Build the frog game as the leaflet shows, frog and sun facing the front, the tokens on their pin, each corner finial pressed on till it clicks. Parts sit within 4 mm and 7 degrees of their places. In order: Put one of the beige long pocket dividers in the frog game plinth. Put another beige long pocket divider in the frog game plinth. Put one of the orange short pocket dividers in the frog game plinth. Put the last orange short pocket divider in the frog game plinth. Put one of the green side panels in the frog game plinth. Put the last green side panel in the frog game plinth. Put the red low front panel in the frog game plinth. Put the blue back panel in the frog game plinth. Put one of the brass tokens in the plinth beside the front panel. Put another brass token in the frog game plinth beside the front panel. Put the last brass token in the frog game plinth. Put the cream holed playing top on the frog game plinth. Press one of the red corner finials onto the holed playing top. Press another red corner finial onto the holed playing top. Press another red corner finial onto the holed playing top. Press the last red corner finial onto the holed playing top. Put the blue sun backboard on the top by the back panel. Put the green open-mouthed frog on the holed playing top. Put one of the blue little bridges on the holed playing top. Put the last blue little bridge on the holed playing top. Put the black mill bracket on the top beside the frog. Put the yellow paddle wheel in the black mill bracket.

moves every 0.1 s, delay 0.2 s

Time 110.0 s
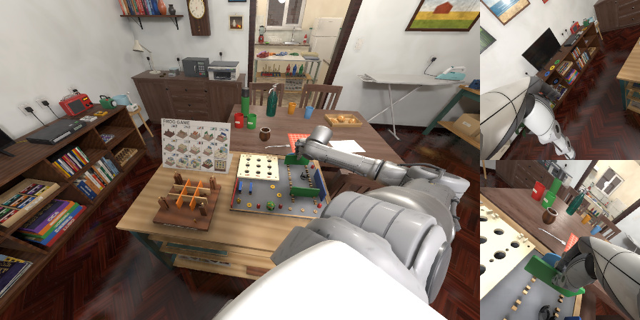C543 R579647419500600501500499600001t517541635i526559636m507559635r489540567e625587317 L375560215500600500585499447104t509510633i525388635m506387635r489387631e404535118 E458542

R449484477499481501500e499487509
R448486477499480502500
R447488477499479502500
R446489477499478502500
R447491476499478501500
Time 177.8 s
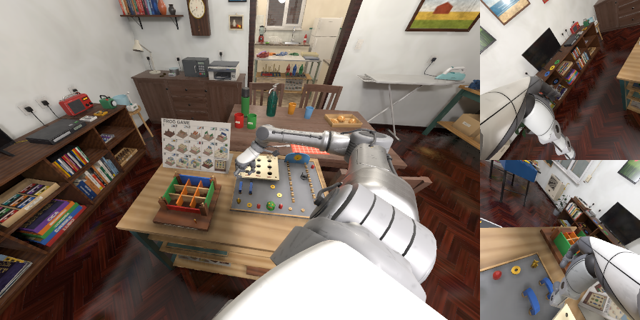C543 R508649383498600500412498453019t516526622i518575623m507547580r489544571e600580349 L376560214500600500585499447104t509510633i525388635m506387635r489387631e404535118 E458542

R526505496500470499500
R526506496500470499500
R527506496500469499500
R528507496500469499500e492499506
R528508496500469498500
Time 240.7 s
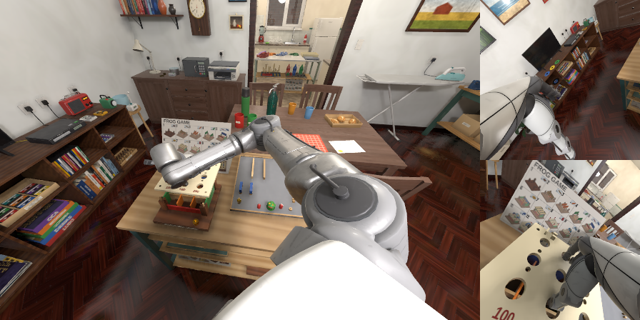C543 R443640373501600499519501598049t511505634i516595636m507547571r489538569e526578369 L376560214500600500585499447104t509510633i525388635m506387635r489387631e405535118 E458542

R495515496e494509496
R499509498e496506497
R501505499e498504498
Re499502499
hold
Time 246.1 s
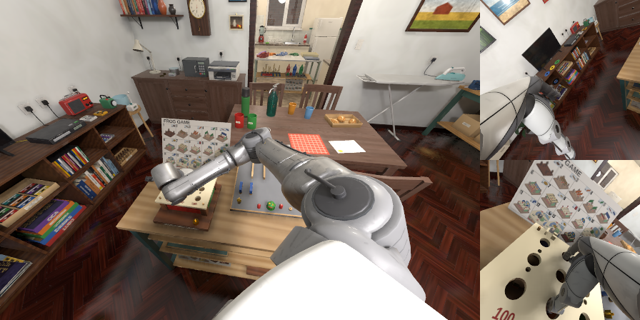C543 R439657371500600499519501598059t510499634i516602636m507547575r489541570e520588365 L376560214501600500585499447104t509510633i525388635m506387635r489387631e405535118 E458542

Rr500501501
R502498500t500501500i500498500
R506491502t501505500i500494500
R512483506500499500500t501508500i500491500
R525482512500496499500t501510500i500490500
R538484518500494499500t500499500i500490500
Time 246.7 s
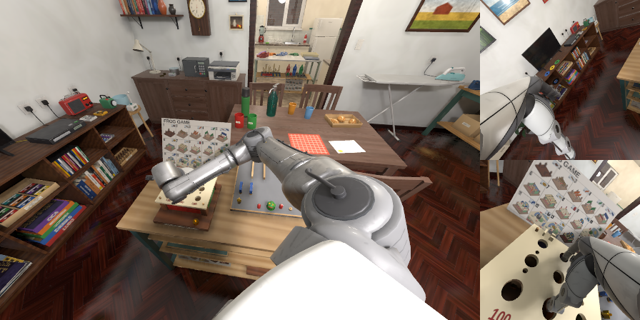C543 R441655372500600499519501598056t510501634i516599635m507547580r489543572e521588365 L376560214501600500585499447104t509510633i525388635m506387635r489387631e405535118 E458542

R550488518500491499500t499495500i500490500e551480510
R557492514500489499500i500489500e559477507
R560496508500488498500i500489500e562478502
R560499503500488498500t500501500e562479497
R560501499499489499500t501509500i501495499m500500499r500500499
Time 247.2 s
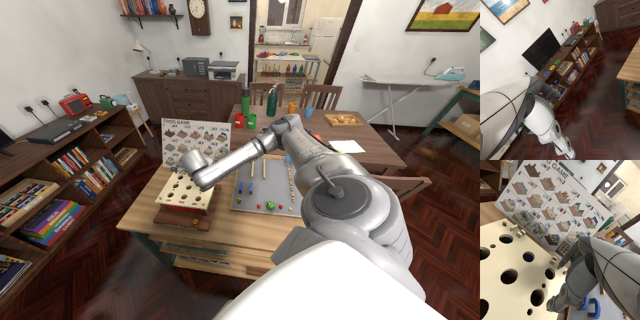C543 R464649380503600500503500600048t510500634i516582635m507547580r489543572e544578370 L376560214501600500585499447104t509510633i525388635m506387635r489387631e405535118 E458542

R560503495499489498500t500501500i500499500m500501500
R559504491500490498500t501502500i500497500
R559506488500490499500t500503500m500500501
R559507486500491499500t501508500r500500501e548475478
R558507484500492499500t502510500e543472477
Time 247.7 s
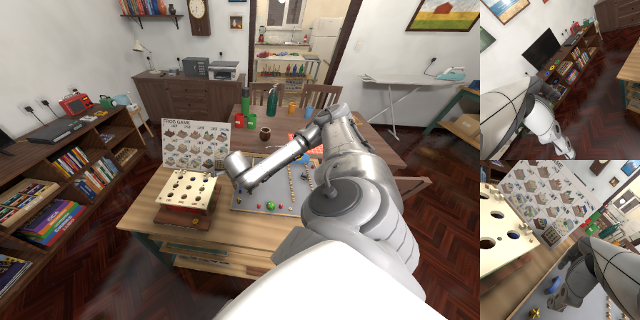C543 R496650378506600502482499598041t511504634i517575635m507547580r489543571e577567365 L376560214501600500585499447104t509510633i525388635m506387635r489387631e404535118 E458542

R557509483500492499500t502511500
R557510481500493499500t502511500
R556512480500494500500t502511500
R553514479499494500500t501503500
R547515481499495499500t500509499i501488498m500500498r500500498
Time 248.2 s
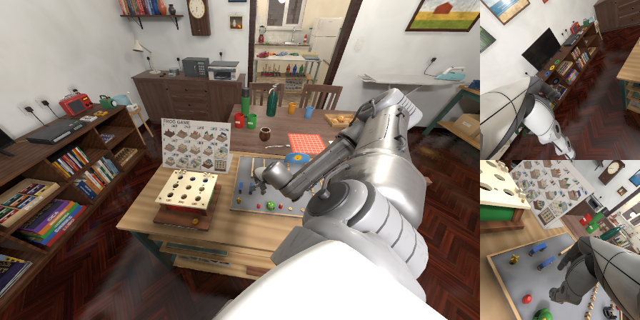C543 R528655369507600504467499594024t514520634i517574635m507547580r489543572e601553352 L376560215501600500585499447104t509510633i525388635m506387635r489387631e404535118 E458542

R541516484500496499500t500500501i499500500m500501500r500500499
R531517487t500503500
R523517490499499500500t500501500i499506501m500500501r500500501
R514514494
R506510497
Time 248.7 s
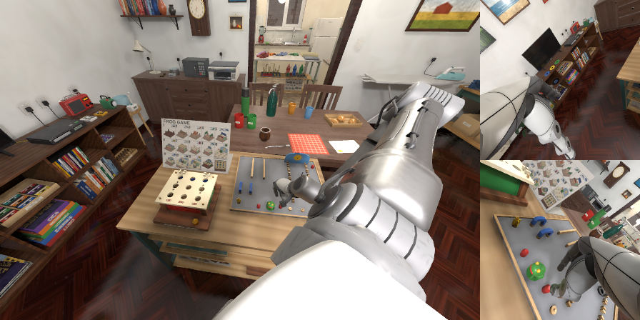C543 R548663361508600504460499592018t514525634i516572635m507548580r489543571e609545344 L375560215500600500585499447104t509510633i525388635m506387635r489387631e404535118 E458542

R501505498500500500500
R501501499
hold
hold
hold
hold
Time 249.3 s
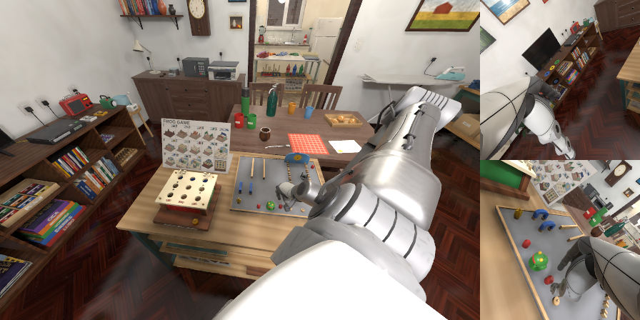C543 R552668360508600504460500592017t515527634i516574635m507547580r489543571e610548344 L375560215500600500585499447104t509510633i525388635m506387635r489387631e404535118 E458542

R499499500
hold
R500500499
hold
hold
hold
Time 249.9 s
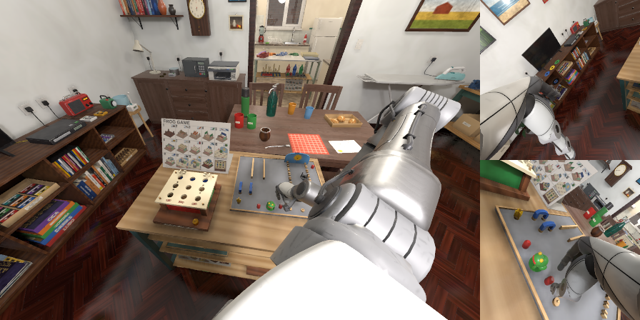C543 R552668360508600504460500592017t515527634i516574635m507547580r489543571e610548344 L375560215500600500585499447104t509510633i525388635m506387635r489387631e404535118 E458542

R501505499
R501512500
R501514500
R500512499e495512505
R500508499
R501505499
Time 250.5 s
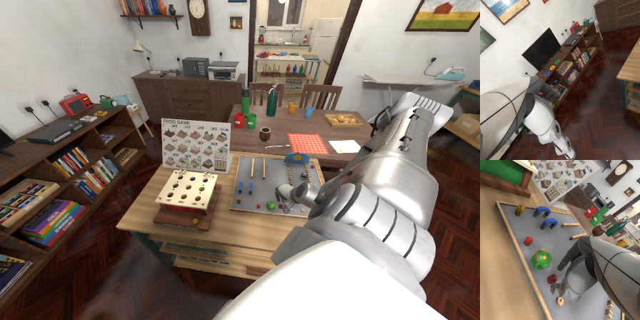C543 R552672360508600504460500592017t515527634i516574635m507547580r489543571e609552345 L375560215500600500585499447104t509510633i525388635m506387635r489387631e404535118 E458542

hold
R500500499
hold
hold
Rt500501500i500499500
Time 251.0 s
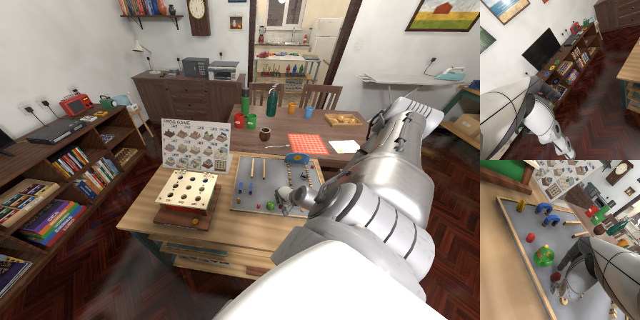C543 R552675360508600504460500592017t515527634i516574635m507547580r489543571e608555346 L375560215500600500585499447104t509510633i525388635m506387635r489387631e404535118 E458542

Rt501504500i500496500
Ri500496500
Rt501504500i500495500
Rt500503500i500495500
Rt500503500i500495500
Rt500503500i500495500
Rt501503500i501495500
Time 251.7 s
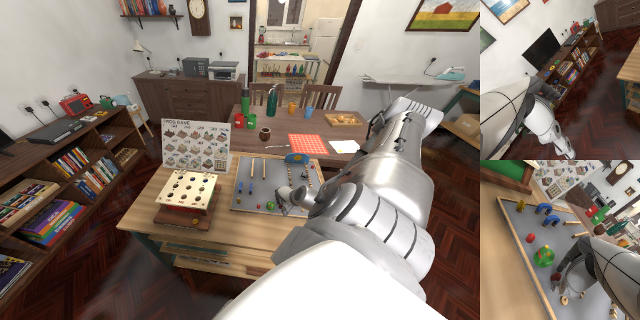C543 R552675360508600504460500592009t516532634i516568635m507547580r489543571e608555346 L375560215500600500585499447104t509510633i525388635m506387635r489387631e404535118 E458542

Rt500505499i501493498
Rt502520493i504480491m500500497r500500497
Rt504533486i506468484
Rt505537482i507466481m500500496r500500497
Rt504537482i506465481m500500497r500500497
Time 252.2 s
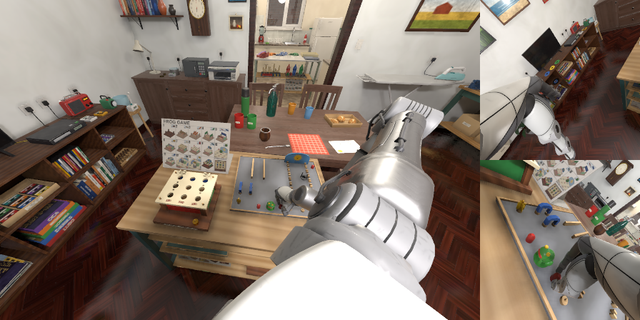C543 R552675360508600504460500592005t516534634i517563635m507547579r489543571e608555346 L375560215500600500585499447104t509510633i525388635m506387635r489387631e404535118 E458542

Rt505536483m500500497r500500497
Rt504536483m500500497r500500497
Rt504535483m500500497r500501497
Rt504535483m500500497r500501497
Rm500500497r500497503
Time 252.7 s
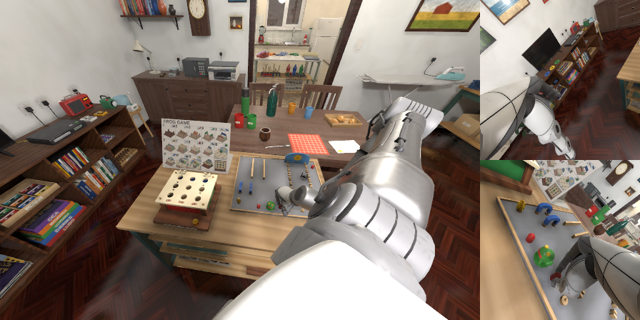C543 R552675360508600504460500592003t516536634i518563635m507547574r489543565e608555346 L375560215500600500585499447104t509510633i525388635m506387635r489387631e404535118 E458542

Rr500497503
Rr500497503
Rr500497503
Rr500497503
Rr500497503
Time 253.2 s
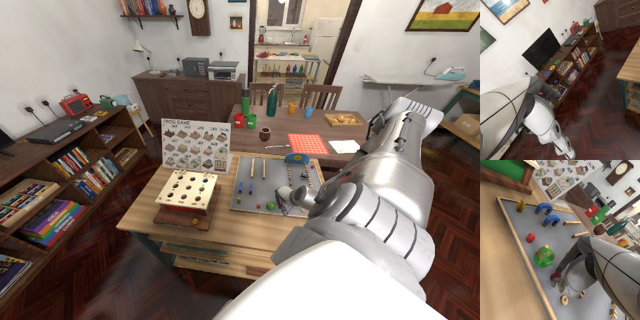C543 R552675360508600504460500592003t516536633i518563635m507547570r489541567e608555346 L375560215500600500585499447104t509510633i525388635m506387635r489387631e404535118 E458542

hold
hold
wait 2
R501496499
R501492499
R500487499
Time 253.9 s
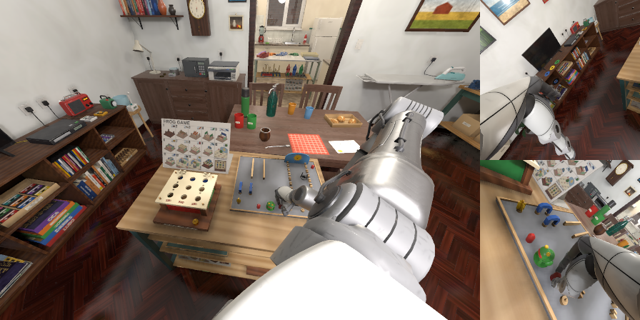C543 R552675360508600504460500592003t516536633i518563635m507547570r489537571e608555346 L375560215500600500585499447104t509510633i525388635m506387635r489387631e404535118 E458542

R500483500
R500485499
R501490499
hold
hold
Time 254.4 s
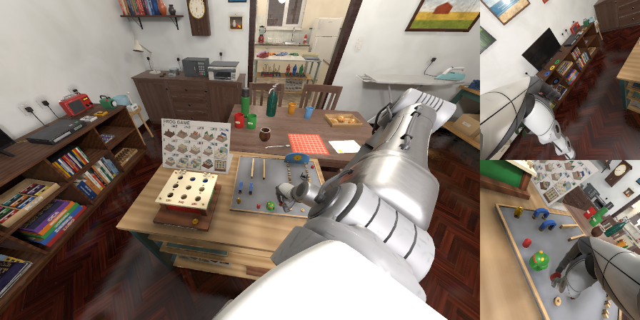C543 R552669360508600504460500592003t516536633i518563635m507547570r489537571e609549345 L375560215500600500585499447104t509510633i525388635m506387635r489387631e404535118 E458542

hold
R498490501500499500500
R494479503500498500500
R485472507500494500500
R476470512501490500500
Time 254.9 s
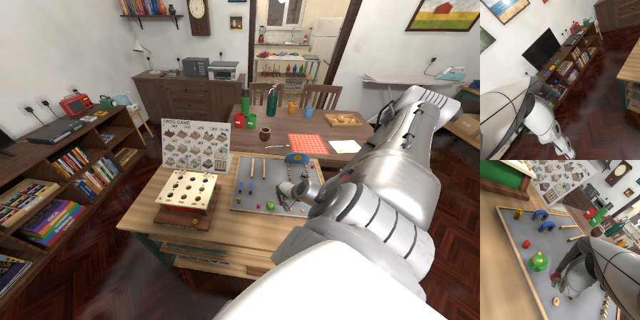C543 R551666360508600504459500591003t516536633i518563635m507547570r489537571e609546344 L375560215500600500585499447104t509510633i525388635m506387635r489387631e404535118 E458542

R466471516501486501500
R459473517500484501500
R458477516500483500500
R459481514501483501500
R460484510501483501500
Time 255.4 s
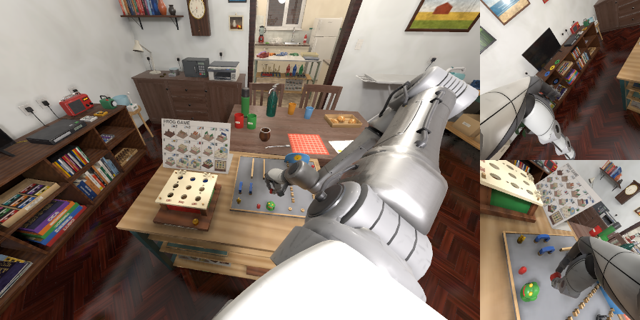C543 R536651367507600506442499581003t516536633i518563635m507547570r489537571e608538343 L375560215500600500585499447104t509510633i525388635m506387635r489387631e404535118 E458542

R461486507501483501500
R461488505501482501500
R462490502501482501500
R463491499501482501500
R464492497501482501500
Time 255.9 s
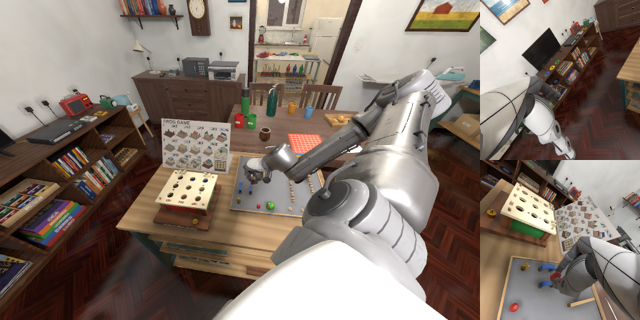C543 R514643373504600508418498558003t516536633i518563635m507547570r489537571e604542349 L376560215500600500585499447104t509510633i525388635m506387635r489387631e404535118 E458542

R463493494500482501500e478506517
R462493491500481501500
R460494486501480501500
R458496481501480501500
R459498477500480501500
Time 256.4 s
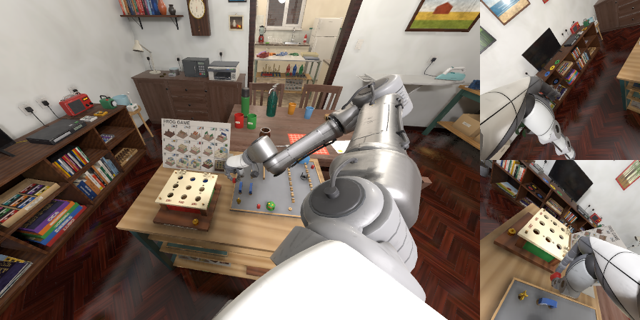C543 R493640370500600510403497526003t516536633i518563635m507547570r489537571e593546357 L376560215500600500585500447104t509510633i525388635m506387635r489387631e404535118 E458542

R462500474500482501500
R467502474500485501500
R472504475500488501500e469506513
R478506477500491501500e473508510
R482507480500493501500e480512508
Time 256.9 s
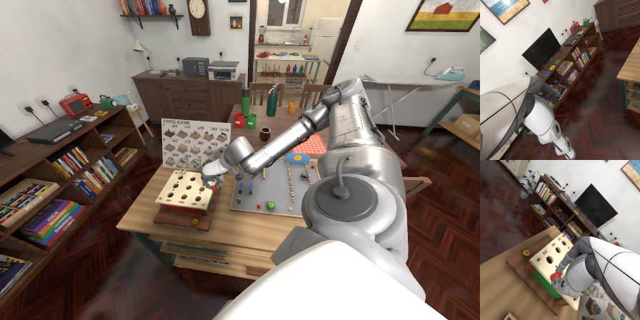C543 R471640358495599509401496491003t516536633i518563635m507547570r489537571e576550366 L376560214500600500585499447104t509510633i525388635m506387635r489387631e405535118 E458542

R488509485500496500500
R492509489500498500500
R496508494
R499506497
R501503499
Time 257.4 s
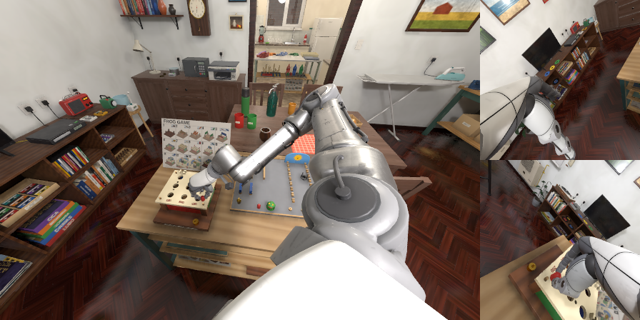C543 R462644348494599509402496480003t516536633i518563635m507547570r489537571e566556370 L376560214500600500585499447104t509510633i525388635m506387635r489387631e405535118 E458542

hold
hold
hold
R501502499
R501505499
R501506499
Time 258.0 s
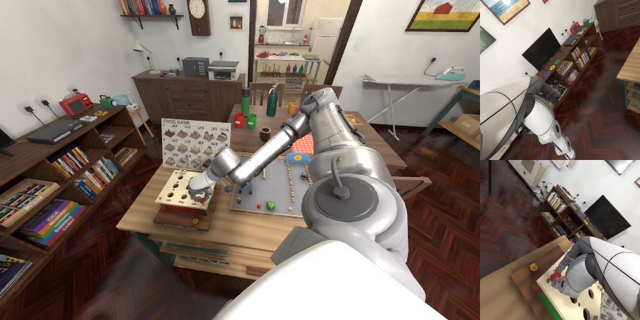C543 R462646348494599509402495479003t516536633i518563635m507547570r489537571e565558370 L376560214500600500585499447104t509510633i525388635m506387635r489387631e405535118 E458542

R501506499
R501505499
R501503499
hold
hold
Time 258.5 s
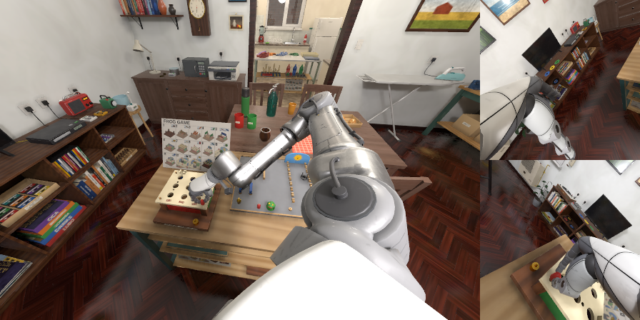C543 R462649348493599509402495480003t516536633i518563635m507547570r489537571e565561370 L376560214500600500585499447104t509510633i525388635m506387635r489387631e404535118 E458542

R501498500
R501494499
R501493499
R501494499
hold
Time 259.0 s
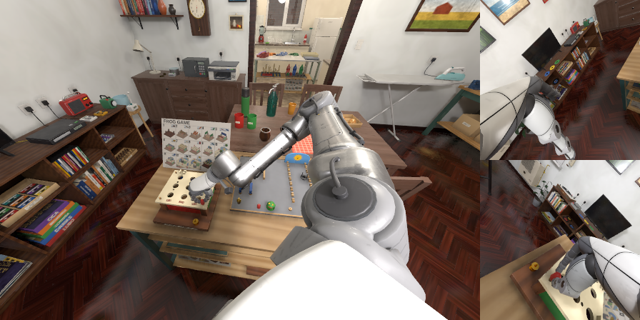C543 R462648347494599509402495480003t516536633i518563635m507547570r489537571e565560370 L376560214501600500585499447104t509510633i525388635m506387635r489387631e405535118 E458542

hold
hold
R501501500
R501502499501500501500
hold
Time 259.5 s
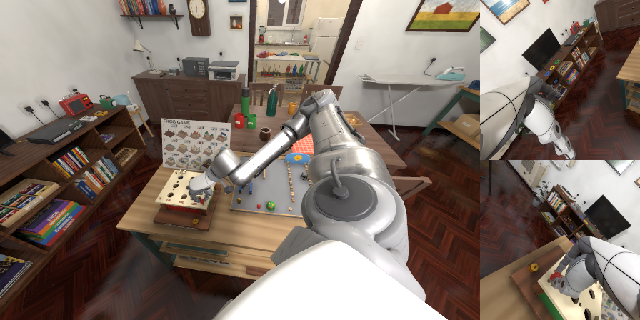C543 R462647347493599509402495480003t516536633i518563635m507547570r489537571e565559370 L376560214500600500585499447104t509510633i525388635m506387635r489387631e405535118 E458542

hold
hold
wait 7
R501502500
R501505499
R501505499
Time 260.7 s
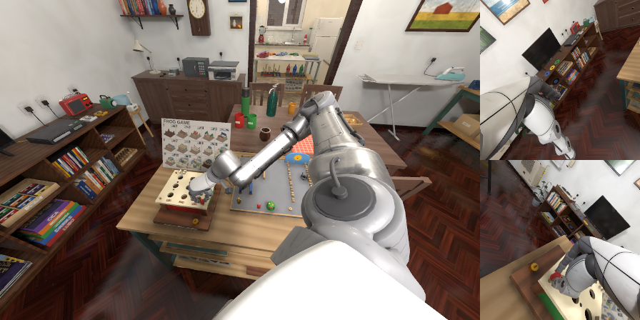C543 R462647347493599510402495479003t516536633i518563635m507547570r489537571e566560370 L376560214500600500585499447104t509510633i525388635m506387635r489387631e405535118 E458542

R501503500
R501503500
hold
hold
hold
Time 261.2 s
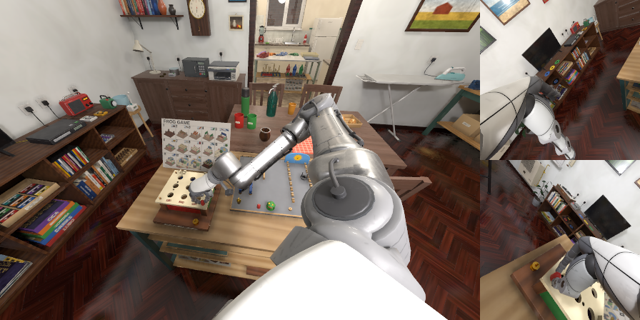C543 R462650347493599510402495479003t516536633i518563635m507547570r489537571e566562370 L376560214500600500585499447104t509510633i525388635m506387635r489387631e404535118 E458542

hold
hold
R501500499
R501501499
R501503499
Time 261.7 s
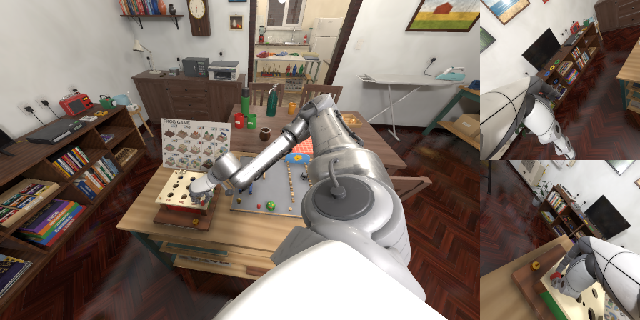C543 R462650347493599510402495479003t516536633i518563635m507547570r489537571e566562370 L376560214500600500585499447104t509510633i525388635m506387635r489387631e404535118 E458542

R501504500
R500504500
R501505500
R501507500
R501509500
